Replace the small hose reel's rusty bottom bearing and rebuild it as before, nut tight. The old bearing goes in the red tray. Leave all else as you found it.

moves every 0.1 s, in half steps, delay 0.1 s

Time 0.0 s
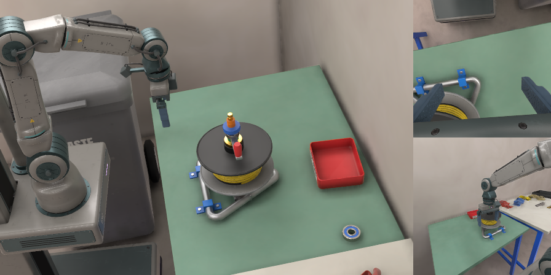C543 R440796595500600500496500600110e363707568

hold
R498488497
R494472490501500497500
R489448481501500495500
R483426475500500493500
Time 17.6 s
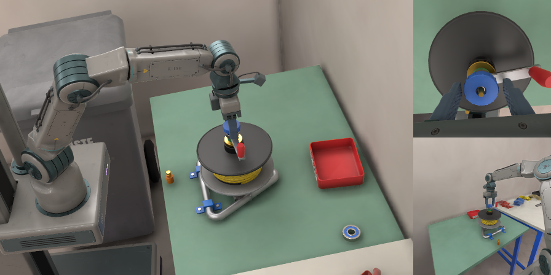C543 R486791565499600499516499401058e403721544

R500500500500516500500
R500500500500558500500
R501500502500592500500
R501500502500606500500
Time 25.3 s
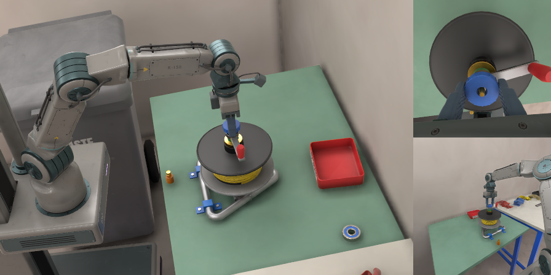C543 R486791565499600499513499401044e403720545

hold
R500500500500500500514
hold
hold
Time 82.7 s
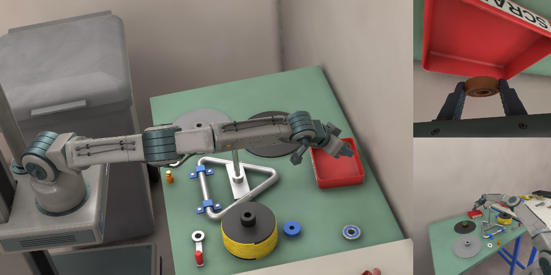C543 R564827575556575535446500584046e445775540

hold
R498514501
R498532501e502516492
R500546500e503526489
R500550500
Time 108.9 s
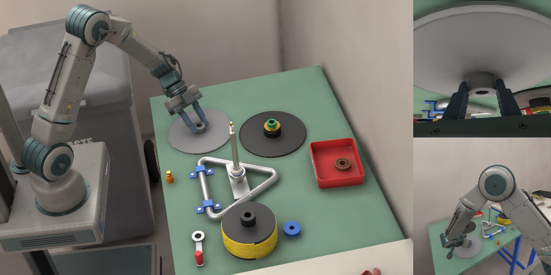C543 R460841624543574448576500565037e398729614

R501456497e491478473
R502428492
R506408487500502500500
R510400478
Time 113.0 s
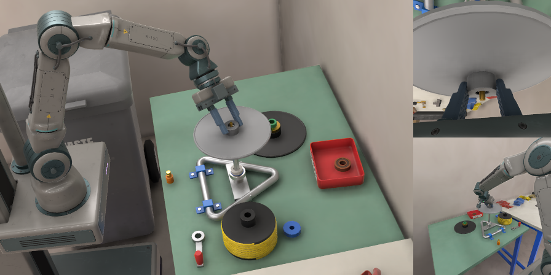C543 R488791563536574443584501555037e389712579

R498586501500500500500
R498592501
R498590501
R498580501
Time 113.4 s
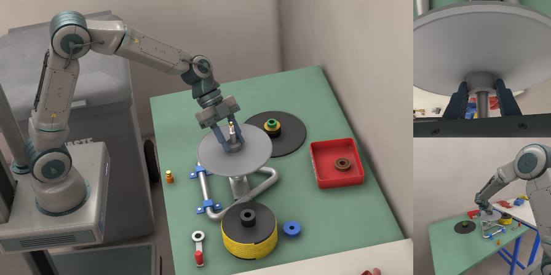C543 R488809563536574443584501555037e396715583

R498564501
R498542501
R498526501
R498510501
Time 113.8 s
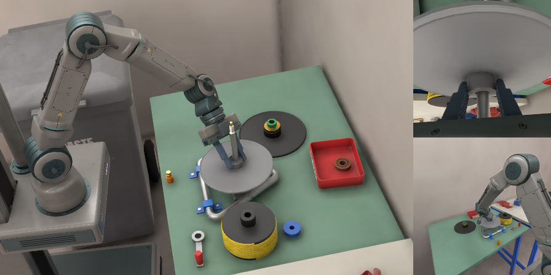C543 R488823563536574443584501555037e403720587

R498502501
hold
hold
R500498500
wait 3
R500500500500500500519
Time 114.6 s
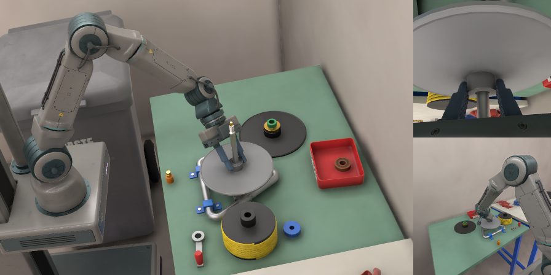C543 R488824563536574443584501555037e404720587

hold
hold
hold
R498492501
R495474508
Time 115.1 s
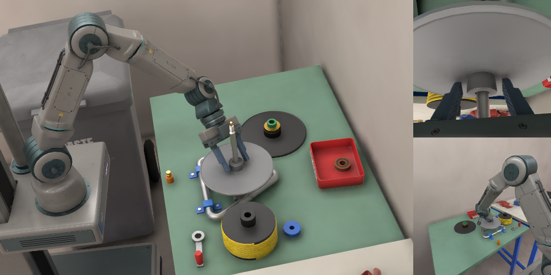C543 R488825563536574444584501555056e404721587

R490452515503496501500
R486428523507490503500
R485410521509484507500
R485400518511478510500
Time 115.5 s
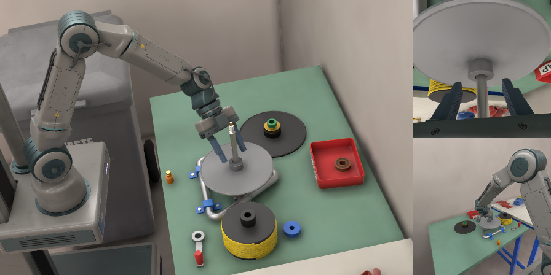C543 R486815566537576446582500558056e397716584

R489400509513474513500
R495402496515472514500
R500408481514472515500
R505420465515470517500
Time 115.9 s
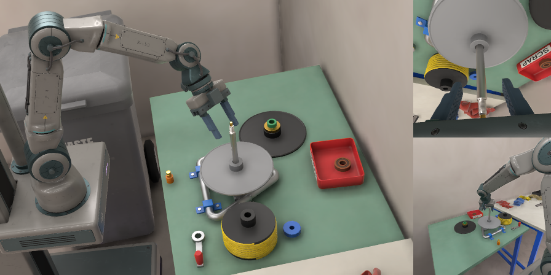C543 R483794569539583461570501572056e383709574

R509436453513470518500
R516456437510470517500
R518476429510468517500
R517498423510468520500
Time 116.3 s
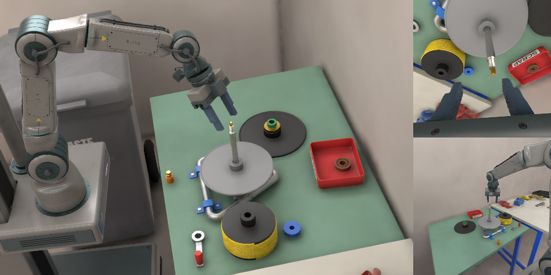C543 R484781561536590476555500583056e379708569

R517516423510470520500
R516532425507470519500
R514544426505470520500
R511554428505470520500
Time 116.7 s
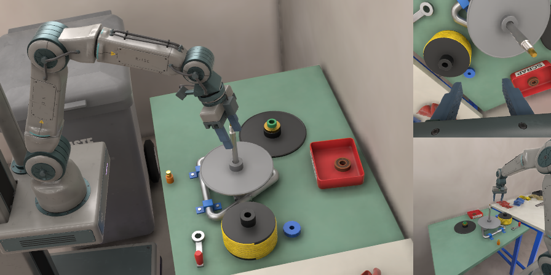C543 R488782543525597492532500595056e389711564

R512564430505470520500
R510572431502470520500
R509578434500472519500
R507580438500474516500
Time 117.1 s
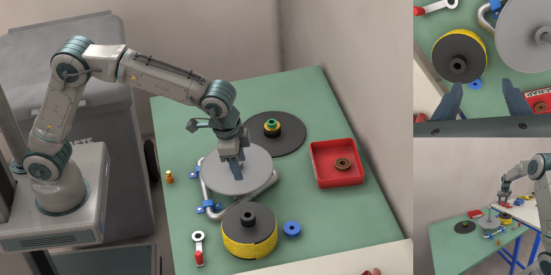C543 R491795528511599499511500599056e403718556

R505574446501480513500
R502558461499488510500
R501538478499492505500
R501516490
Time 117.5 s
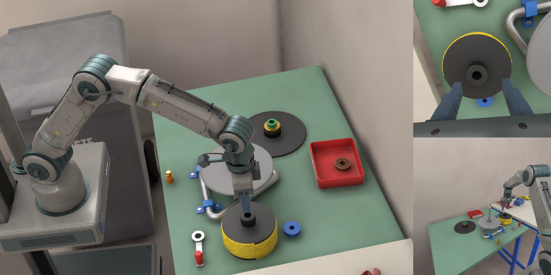C543 R492811517500600501496499600056e414727548

hold
hold
hold
hold
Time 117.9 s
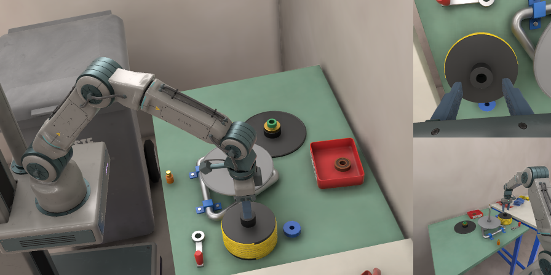C543 R492813515499600500494500600056e416728547

R500512500
R500526500
R500538500
R500540500
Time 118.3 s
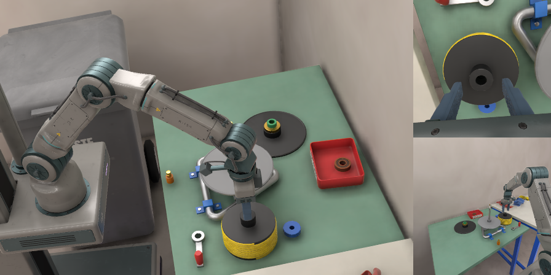C543 R492815515499600500494500600056e416728547

R500536500
R500528500
R500516500
hold
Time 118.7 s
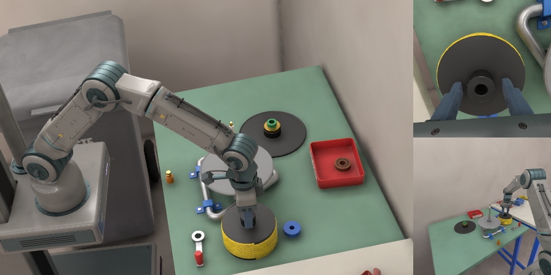C543 R492823515499600500494500600056e418730547

hold
R500500500500500500460
R500500500500500500460
R500500500500500500461
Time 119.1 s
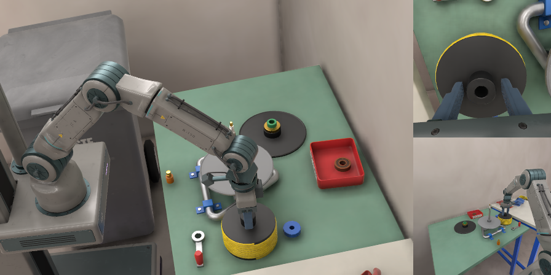C543 R492824515499600500494500600039e418730546

hold
R500496500
R500480500
R500456500
R499426503
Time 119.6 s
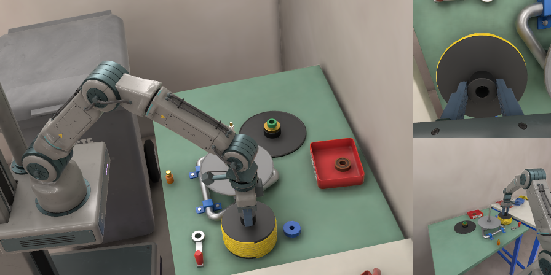C543 R492823515499600500494500600039e418730547

R500404507
R499396514
R498396520
R497398525
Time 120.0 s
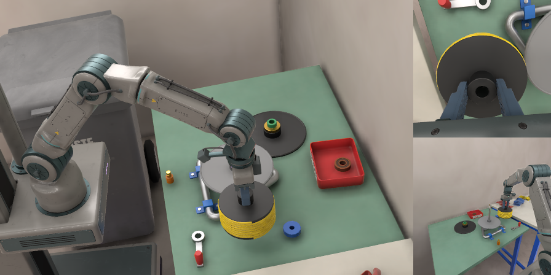C543 R492802517499600500494500600039e414726549

R495400531
R494402541
R494406548
R493410555
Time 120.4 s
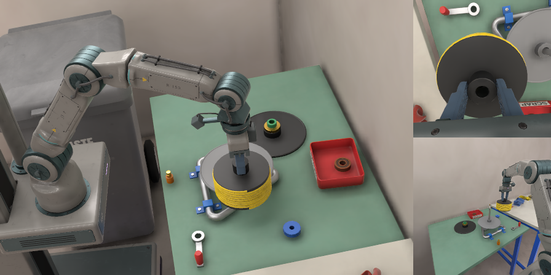C543 R491781525499600500494500600039e409722552

R494416560
R492422568
R491432575
R490442585
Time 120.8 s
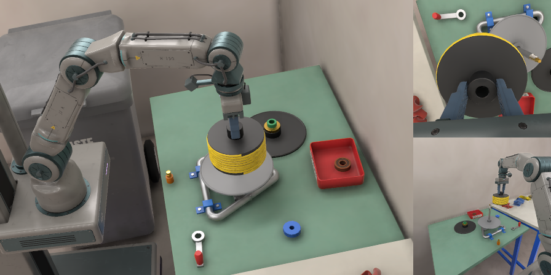C543 R489764538499600500494500600039e406719557

R489456591
R488478593
R490500588
R491514566
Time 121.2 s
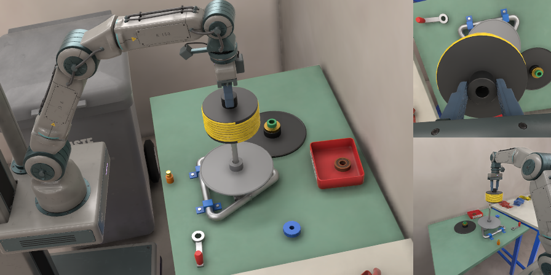C543 R487757558500600500494500600039e403717563

R494518541
R497510518
hold
R498498501
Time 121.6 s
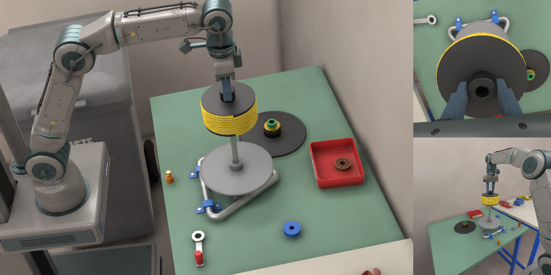C543 R486760565499600500494500600039e400716567

hold
R500500500
R500510500
R500524500
R497546499
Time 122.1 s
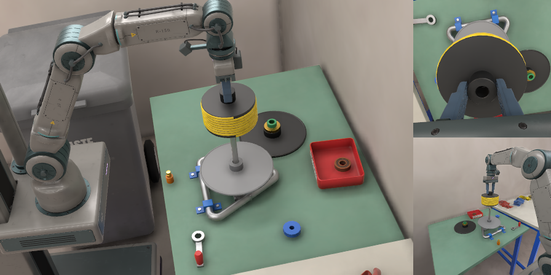C543 R486762565499600500494500600039e400716567

R497566499
R500572500
R500568500
R498558501
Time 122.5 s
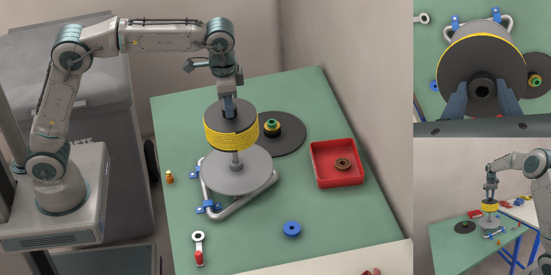C543 R486776565500600500494500600039e399715567

R497548499
R500544500
R500542500
R500546500
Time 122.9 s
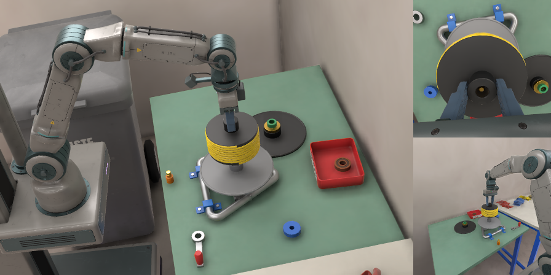C543 R486788565500600500494500600039e400716567

R500548500
R498548501
R498540501
R498532501
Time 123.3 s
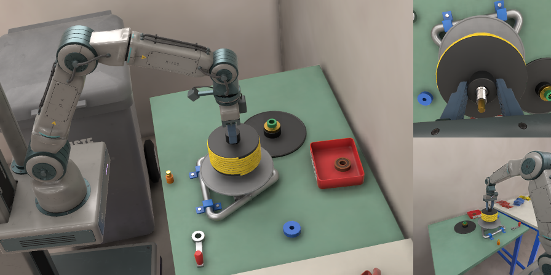C543 R486798565499600500494500600039e402717567

R500528500
R498526501
R498520501
R500510500
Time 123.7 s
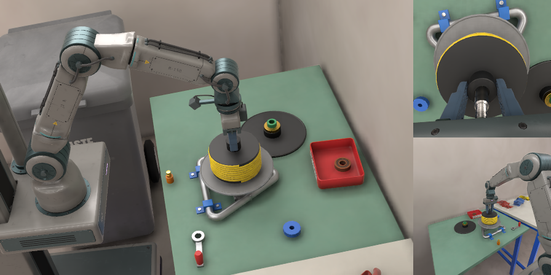C543 R486805565500600500494500600039e404718567

hold
hold
R498500501500500500517
hold
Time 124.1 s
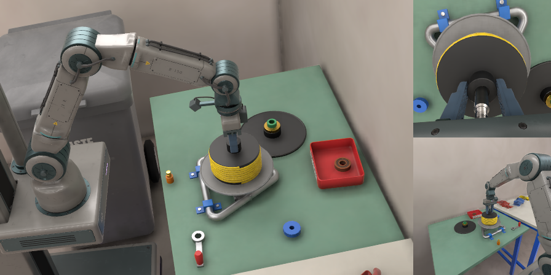C543 R486806565500600500494500600039e404718567

hold
hold
R499490498
R500468500
R501442502500500500514
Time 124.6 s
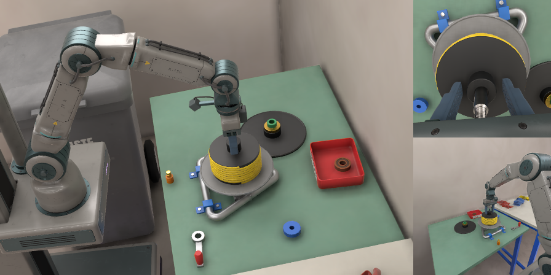C543 R486806566500600500494500600056e404718567

R504418507
R510408517
R518412531
R527438549
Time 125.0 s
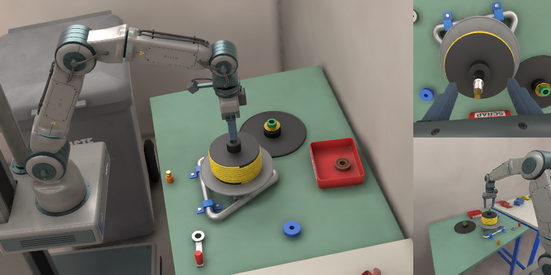C543 R487789567500600500494500600070e401716567

R537470566
R543506577
R546534582
R544554578
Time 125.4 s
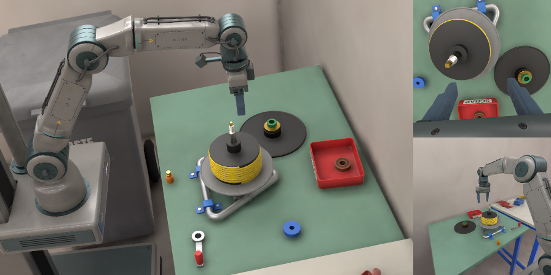C543 R495782580500600500494500600070e408720571

R542564575500500500500
R539572570
R534576566
R534578561
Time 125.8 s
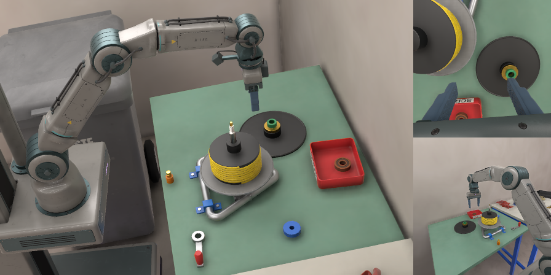C543 R504795596499600499494501600070e419729579

R532582558
R530584554
R530582550
R525572541
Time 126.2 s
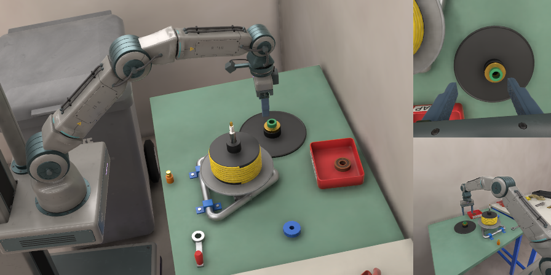C543 R511812609499600499494501600070e428740585

R516556527
R506532515
R503512505
R501502502
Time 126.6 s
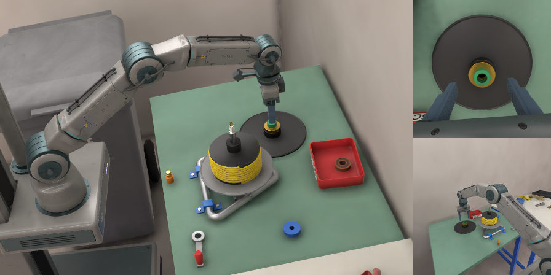C543 R515824615499600499494501600070e433748590

hold
hold
R502518499
R501540497
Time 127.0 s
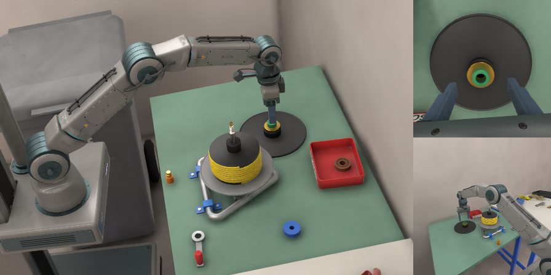C543 R515825616500600500494500600070e434748590

R501556497
R499558498
R500554500
R500544500
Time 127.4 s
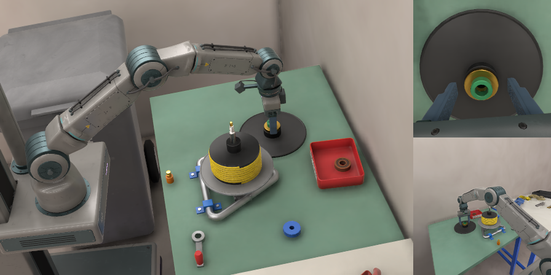C543 R515836615499600499494500600070e435752590

R500526500
hold
hold
R499498498500500500460
R499500498500500500460
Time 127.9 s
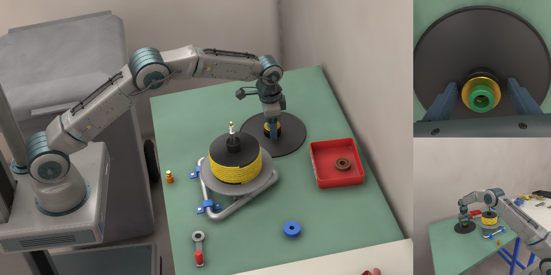C543 R515841615500600499494500600070e437754590

R500500500500500500460
hold
hold
R500498500500500500490
R500496500500500500490
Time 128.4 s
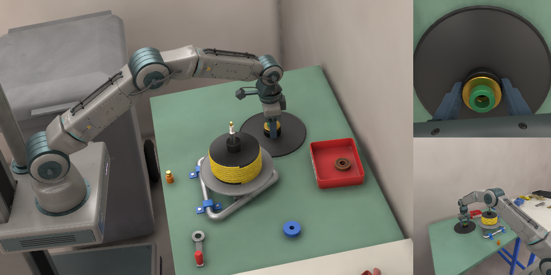C543 R515841615500600499494501600053e437754590

R500476500500500500490
R500450500
R499418498
R498394497
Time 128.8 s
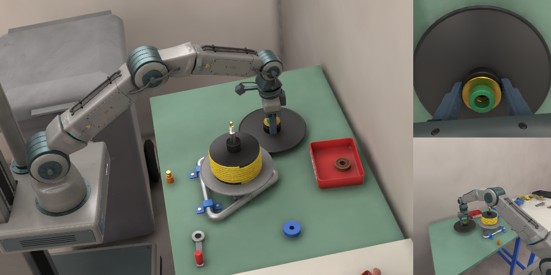C543 R515835615499600499494501600053e436752590

R495384491
R492386486
R487390478
R483392468
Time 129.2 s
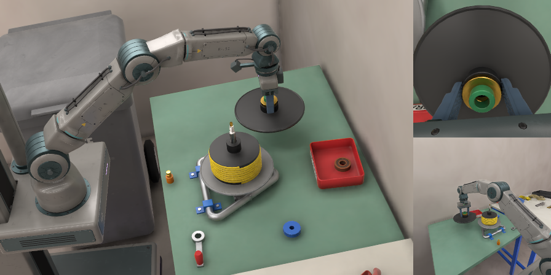C543 R514811613499600499494501600053e431745588

R477396458
R473402451
R468410442
R463416434
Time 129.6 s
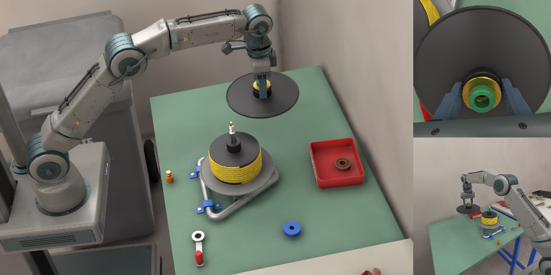C543 R509790604500600500494500600053e425736583

R458426425
R455436420
R451452415
R448466410
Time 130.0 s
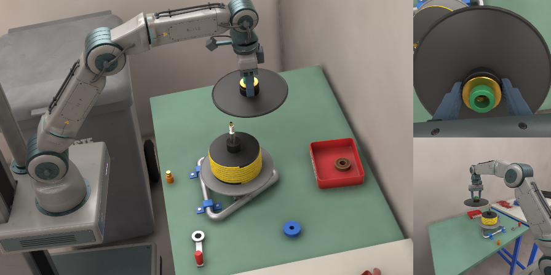C543 R499776588500600500494500600053e415725576

R447488408
R451506415
R464518435
R477520458
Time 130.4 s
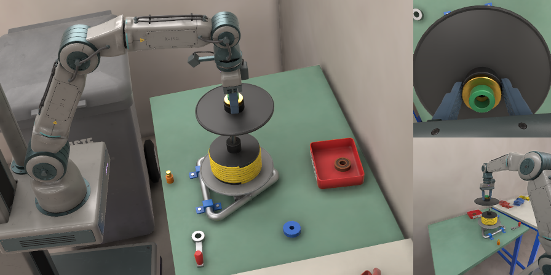C543 R490775571500600500494500600053e403717568

R488512479
hold
hold
hold
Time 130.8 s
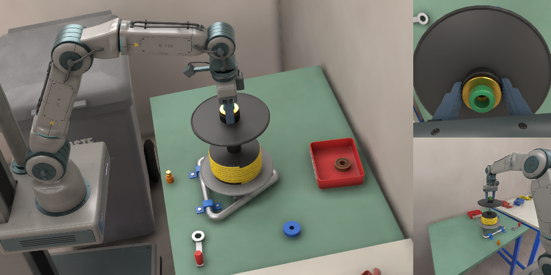C543 R486778565499600500494500600053e399715566

R500510500
R498524501
R498540501
R500548500
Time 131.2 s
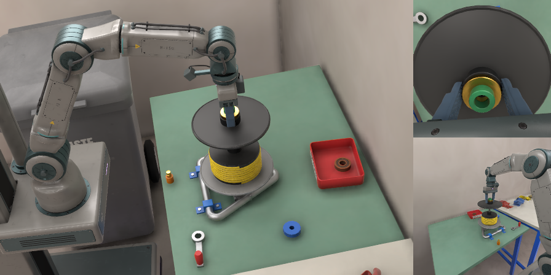C543 R486782565499600500494500600053e399715567

R500550500
R500544500
R498540501
R497536499
